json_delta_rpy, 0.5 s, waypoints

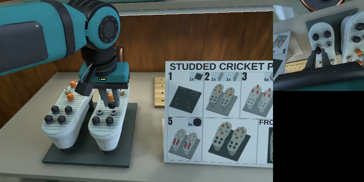R 317 -269 185, 20 -6 -98, 30 95 0, 19. Base. Camera -83 -265 478, 82 -15 -55, -21 -98 -5

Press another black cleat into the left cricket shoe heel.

{"arm": {"position": {"x": 3.9, "y": -1.2, "z": -13.6}, "grip": 0.08}, "base": {"forward": 0.2, "left": 0.0, "turn_left": 0.0}}
